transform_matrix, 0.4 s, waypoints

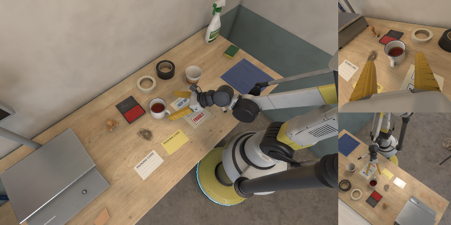R 468 194 107, 64 48 -60, 60 -80 0, 111. Camera 168 476 842, 34 -30 -89, -66 -75 0
matrix: 0.481 0.600 0.640 0.468 0.356 -0.800 0.483 0.194 0.801 -0.004 -0.598 0.107; gripper: 0.111

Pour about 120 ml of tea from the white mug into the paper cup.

matrix: 0.481 0.600 0.639 0.475 0.357 -0.800 0.483 0.197 0.801 -0.005 -0.599 0.099
